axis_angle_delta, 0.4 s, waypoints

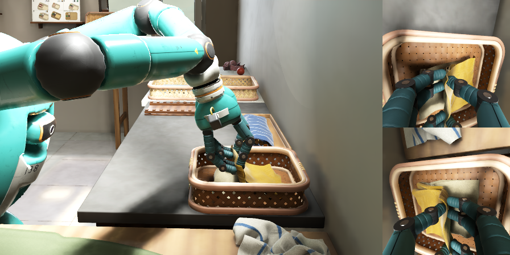R 610 -152 75, 36 -1 -93, -93 1 -36, 0, tips 0 -9 143, 12 9 145, -12 8 145. L 608 -62 75, 35 -1 -94, 94 -1 35, 0, tips 0 8 144, 12 -8 145, -12 -9 146. Base. Camera 554 -991 391, -4 96 -27, 100 4 0

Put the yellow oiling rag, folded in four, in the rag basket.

right position: -1.2 -0.1 -2.1; rotation: -0.02 1.00 0.00 4.6; thumb: 0.0 1.2 -0.6; index: 0.0 -0.9 -0.4; middle: 0.0 -0.9 -0.4
left position: -1.3 -0.1 -2.1; rotation: -0.04 1.00 0.00 4.5; thumb: 0.0 -1.2 -0.6; index: 0.0 0.9 -0.4; middle: 0.0 1.0 -0.4
base: 0.0 0.0 0.0
